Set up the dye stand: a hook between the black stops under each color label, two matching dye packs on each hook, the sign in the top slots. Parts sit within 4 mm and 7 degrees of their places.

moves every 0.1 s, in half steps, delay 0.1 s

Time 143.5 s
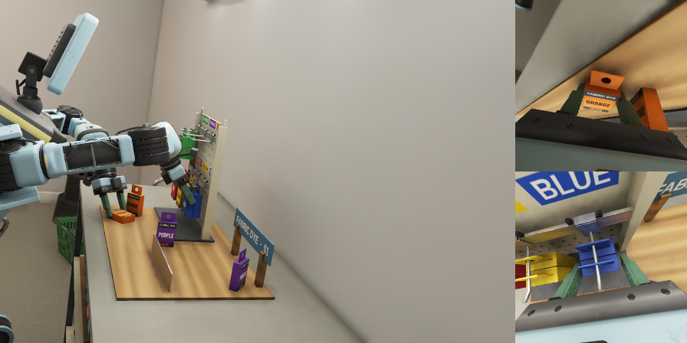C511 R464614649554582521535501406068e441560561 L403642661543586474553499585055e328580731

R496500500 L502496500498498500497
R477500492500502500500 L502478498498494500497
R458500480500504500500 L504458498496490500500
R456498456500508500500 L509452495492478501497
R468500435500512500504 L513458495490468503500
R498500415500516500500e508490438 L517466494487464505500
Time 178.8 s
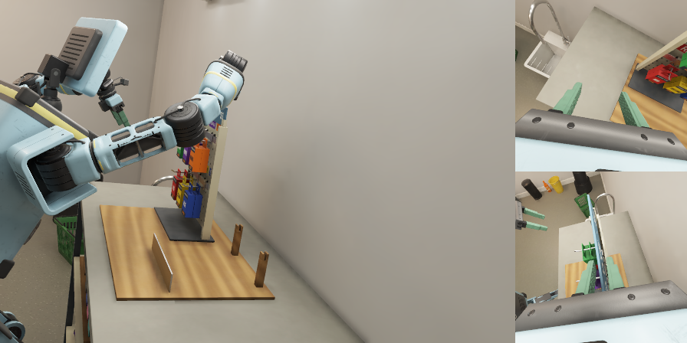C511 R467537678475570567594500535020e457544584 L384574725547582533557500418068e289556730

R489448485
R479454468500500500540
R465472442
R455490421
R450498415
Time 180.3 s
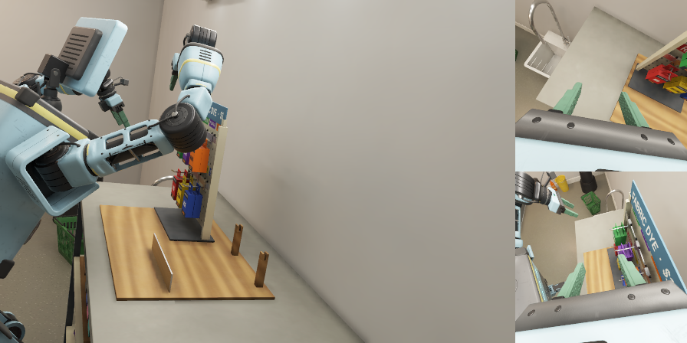C511 R444526645475570567594500535060e461544557 L384574725547582533557500418068e289556730

hold
hold
hold
hold
hold
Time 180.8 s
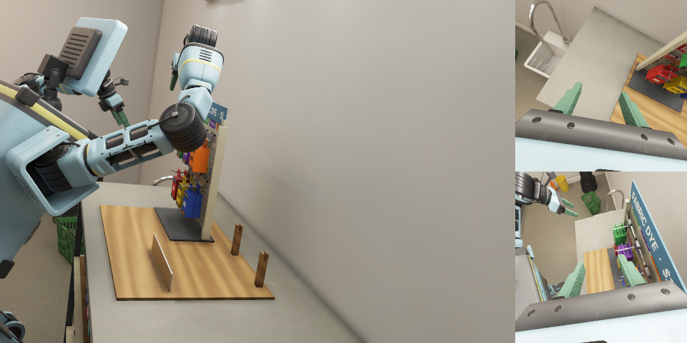C511 R444526645475570567594500535060e461544557 L384574725547582533557500418068e289556730

hold
hold
hold
hold
hold
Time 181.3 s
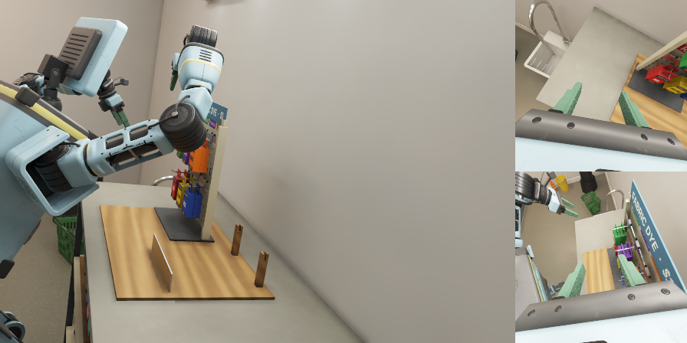C511 R444526645475570567594500535060e461544557 L384574725547582533557500418068e289556730

done
